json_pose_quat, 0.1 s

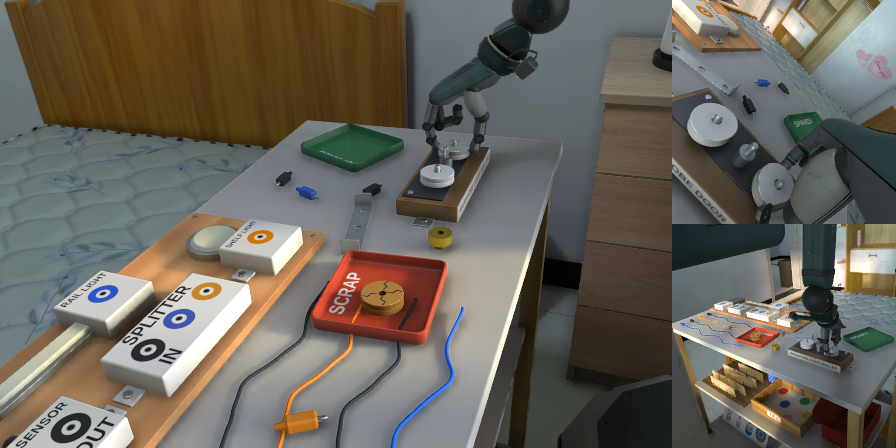R 500 -1 50, 0 0 -100, 100 -4 0, 28, tips 15 17 124, 15 75 125, 6 44 63. Camera 392 922 447, 28 -82 -50, -96 -28 -8
{"arm": {"position": [0.500, -0.001, 0.050], "rotation": [0.001, -0.721, -0.693, 0.000], "gripper": 0.028, "thumb": [0.015, 0.017, 0.124], "index": [0.015, 0.075, 0.125], "middle": [0.006, 0.044, 0.063]}}

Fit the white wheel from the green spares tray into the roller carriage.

{"arm": {"position": [0.500, -0.001, 0.051], "gripper": 0.034, "thumb": [0.016, 0.007, 0.126], "index": [0.015, 0.089, 0.127], "middle": [0.006, 0.044, 0.068]}}
